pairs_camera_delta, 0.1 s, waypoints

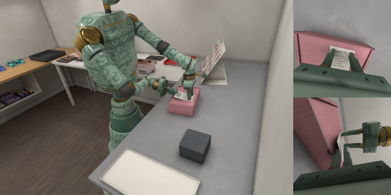R 186 -29 1103, 85 38 -35, 11 -79 -60, 10. L 271 -9 1065, 17 85 50, -43 52 -74, 45. Base. Camera 671, -13 -84 -52

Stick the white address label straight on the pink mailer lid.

R: position x=+0 y=-1 z=-1 rotation rx=+0.6 ry=+0.1 rz=+0.4 grip=+2 | L: position x=+1 y=+5 z=+3 rotation rx=+0.0 ry=+0.2 rz=-0.4 grip=+1 | base forward=+0 left=+0 turn_left=+0.0
